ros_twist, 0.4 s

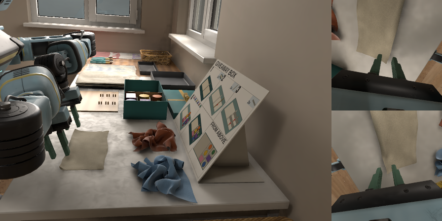R 383 -100 41, 26 1 -96, 96 0 26, 28. L 386 89 41, 27 0 -96, -96 0 -27, 28. Base. Camera 552 -815 444, 15 92 -35, 99 -14 7

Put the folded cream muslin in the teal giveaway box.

right_twist: {linear: {x: 0.018, y: -0.032, z: 0.088}, angular: {x: -0.01, y: 0.27, z: 0.01}}
right_gripper: {position: 0.028}
left_twist: {linear: {x: 0.009, y: -0.018, z: 0.072}, angular: {x: -0.04, y: 0.28, z: 0.32}}
left_gripper: {position: 0.033}
cmd_vel: {linear: {x: 0.000, y: 0.000}, angular: {z: 0.000}}
